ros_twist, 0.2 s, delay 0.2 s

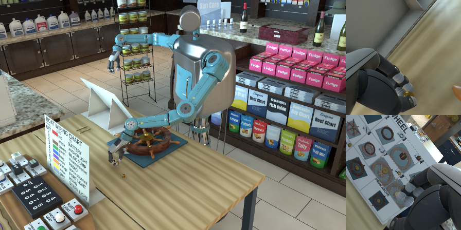R 398 -521 263, 0 0 -100, 83 56 0, 32, tips 15 23 124, 21 71 126, 4 71 125. L 624 222 33, 0 0 -100, -99 -17 0, 7, tips 14 -35 124, 21 -56 126, 4 -57 125. Base. Camera 891 1546 991, -36 -81 -47, -91 42 -3

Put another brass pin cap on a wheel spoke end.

right_twist: {linear: {x: 0.000, y: 0.000, z: 0.000}, angular: {x: 0.00, y: 0.00, z: 0.00}}
right_gripper: {position: 0.032}
right_thumb: {thumb_x: 0.000, thumb_y: 0.000, thumb_z: 0.000}
right_index: {index_x: 0.000, index_y: 0.000, index_z: 0.000}
right_middle: {middle_x: 0.000, middle_y: 0.000, middle_z: 0.000}
left_twist: {linear: {x: -0.151, y: -0.023, z: 0.152}, angular: {x: 0.00, y: -0.02, z: -0.70}}
left_gripper: {position: 0.000}
left_thumb: {thumb_x: 0.000, thumb_y: 0.000, thumb_z: 0.000}
left_index: {index_x: 0.000, index_y: 0.000, index_z: 0.000}
left_middle: {middle_x: 0.000, middle_y: 0.000, middle_z: 0.000}
cmd_vel: {linear: {x: 0.000, y: 0.000}, angular: {z: 0.00}}
